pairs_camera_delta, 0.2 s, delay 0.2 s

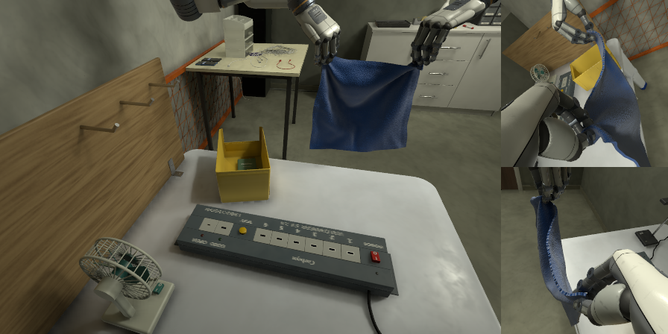R 217 -313 694, 28 53 80, 58 57 -58, 0, tips 15 41 124, 23 53 126, 4 52 126, -13 47 122, -27 49 110. L 453 -286 643, -6 79 61, 99 -4 14, 0, tips 17 -43 123, 21 -59 125, 4 -56 125, -13 -52 122, -27 -55 110. Camera 1259, -3 -78 -62

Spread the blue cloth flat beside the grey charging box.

R: position x=+0 y=+0 z=+0 thumb thumb_x=+2 thumb_y=+20 thumb_z=-9 index index_x=-2 index_y=-11 index_z=-5 middle middle_x=+0 middle_y=-6 middle_z=-3 ring ring_x=+0 ring_y=+1 ring_z=+0 | L: position x=+0 y=+0 z=+0 thumb thumb_x=+1 thumb_y=-13 thumb_z=-5 index index_x=+0 index_y=+12 index_z=-4 middle middle_x=+0 middle_y=+4 middle_z=-2 ring ring_x=+0 ring_y=+0 ring_z=+0 little little_x=+0 little_y=+0 little_z=+0
